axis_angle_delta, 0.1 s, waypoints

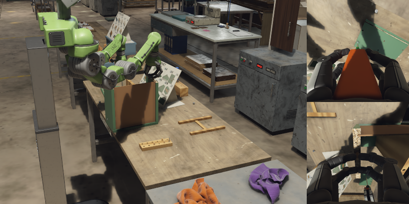R 555 184 293, 0 14 -99, -100 -5 -1, 2, tips 18 -10 130, 18 9 129, -18 5 131, -18 -6 131. L 463 561 206, 2 1 -100, -33 95 0, 35, tips 20 24 145, 18 -27 146, -18 -25 146, -18 26 146. Base. Camera -167 -1741 988, 33 86 -39, 94 -35 0

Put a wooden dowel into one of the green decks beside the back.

right position: -0.1 0.0 -1.1; rotation: -0.42 0.90 -0.09 0.4; gripper: 0.0; thumb: 0.0 1.4 -0.9; index: 0.0 -2.3 -1.7; middle: 0.0 -2.3 -1.8; ring: 0.0 2.4 -1.9
left position: 0.0 0.0 0.1; rotation: -0.55 0.42 0.72 0.9; gripper: 2.0; thumb: -0.1 -3.0 -1.5; index: -0.1 4.4 -2.3; middle: 0.0 4.2 -2.2; ring: 0.0 -4.3 -2.3
base: 0.0 0.0 0.0
